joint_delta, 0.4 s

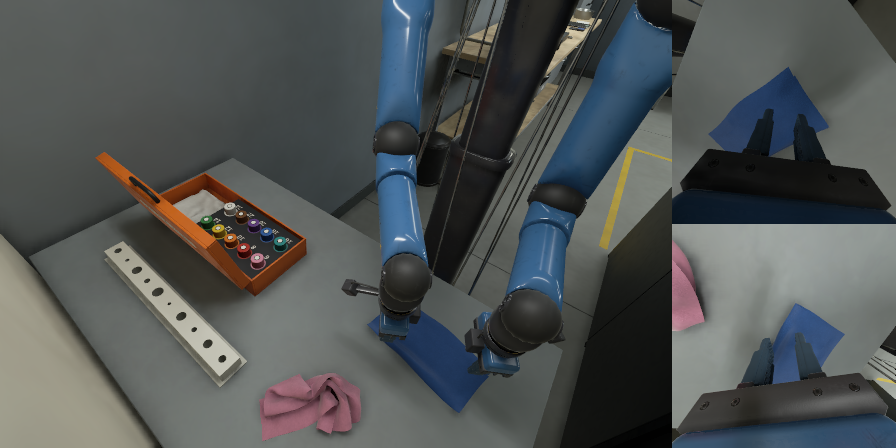R joints -37 26 61 2 -96 -85, 456 71 76, -15 -8 -99, -84 -52 16, 32. L joints 7 -1 98 4 -105 -64, 398 241 76, -14 -8 -99, 84 52 -16, 31. Torso joints 845. Base. Camera 808 189 701, -58 -44 -69, -64 77 4

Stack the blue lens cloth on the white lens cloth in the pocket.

R475499499482531377500 L487435565502536659500 B500500500
